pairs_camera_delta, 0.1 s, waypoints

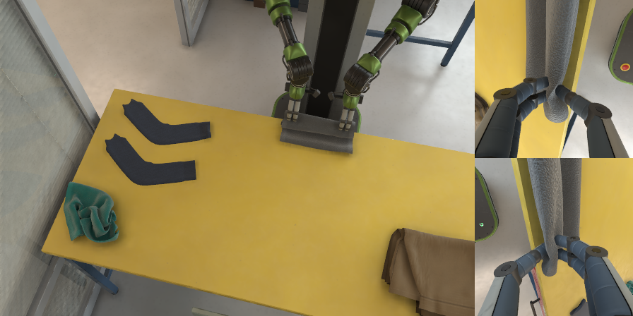R 213 -161 1754, -9 84 54, -21 51 -83, 5, tips 0 -13 146, 12 9 147, -12 9 147. L 406 -124 1728, -9 83 54, 22 -52 83, 6, tips 0 10 145, 12 -14 147, -12 -12 147. Base. Camera 2328, -3 -47 -88

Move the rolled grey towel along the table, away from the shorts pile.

R: position x=-6 y=+22 z=-15 rotation rx=+16.7 ry=+3.2 rz=-2.4 grip=-5 thumb thumb_x=+0 thumb_y=+18 thumb_z=-8 index index_x=+0 index_y=-15 index_z=-6 middle middle_x=+0 middle_y=-14 middle_z=-6 | L: position x=-6 y=+21 z=-15 rotation rx=+16.8 ry=+3.6 rz=-2.5 grip=-6 thumb thumb_x=+0 thumb_y=-16 thumb_z=-8 index index_x=+0 index_y=+13 index_z=-5 middle middle_x=+0 middle_y=+13 middle_z=-5 | base forward=+0 left=+0 turn_left=+0.0
